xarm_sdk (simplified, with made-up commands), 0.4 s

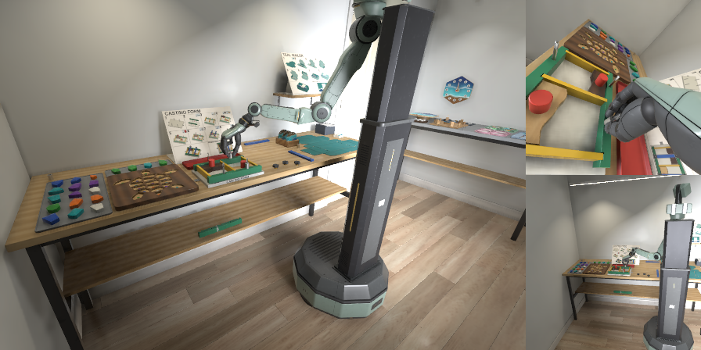R 369 569 69, 2 5 -100, 27 96 5, 7, tips 20 43 148, 30 69 150, 8 68 150, -14 52 68. Base. Camera -779 1112 488, 77 -50 -39, -54 -84 1
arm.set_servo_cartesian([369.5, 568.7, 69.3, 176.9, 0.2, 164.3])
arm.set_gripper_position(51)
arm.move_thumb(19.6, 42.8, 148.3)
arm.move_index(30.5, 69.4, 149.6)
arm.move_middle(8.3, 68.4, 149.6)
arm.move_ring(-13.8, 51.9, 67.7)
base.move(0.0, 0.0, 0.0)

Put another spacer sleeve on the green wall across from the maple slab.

arm.set_servo_cartesian([369.5, 568.8, 70.2, 177.0, 0.2, 164.3])
arm.set_gripper_position(74)
arm.move_thumb(19.5, 40.8, 148.4)
arm.move_index(30.5, 70.4, 149.6)
arm.move_middle(8.3, 69.4, 149.6)
arm.move_ring(-13.7, 52.0, 67.7)
